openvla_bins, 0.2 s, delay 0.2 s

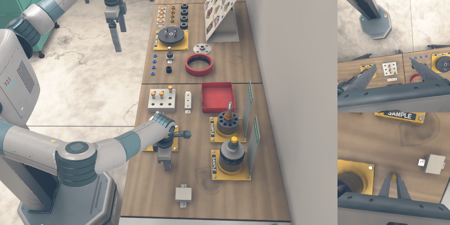R -4 215 1242, 6 65 76, -5 76 -65, 20. L -202 -311 1287, 6 65 76, 5 -76 65, 128. Base. Camera 1094, -6 -65 -76

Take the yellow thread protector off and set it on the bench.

128 128 128 128 128 128 79 128 128 128 128 128 128 255 128 128 128
